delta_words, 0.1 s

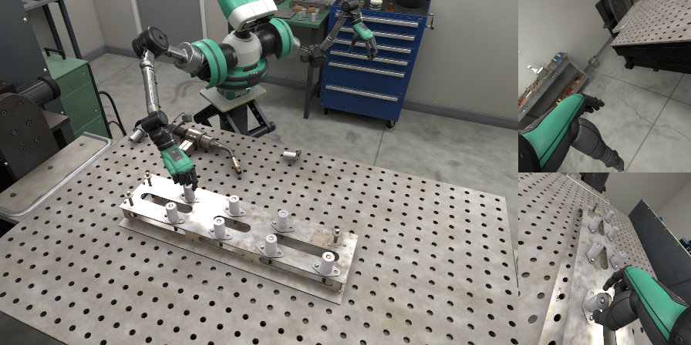R -229 790 886, 3 100 4, 67 1 -74, 26, tips 15 20 125, 15 77 126, 6 44 65, -10 42 58, -22 41 52. L 480 686 1691, 0 100 0, -68 0 73, 96, tips 15 12 123, 21 -106 124, 4 -106 125, -13 -107 122, -28 -104 102. Base. Camera 916, 0 64 77, 100 0 0

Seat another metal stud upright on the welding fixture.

R up 30 away 1 tipnear 1 ccw 1 open 7t500494500i500503500m500500506r500499506l500499504 L right 0 B500500500
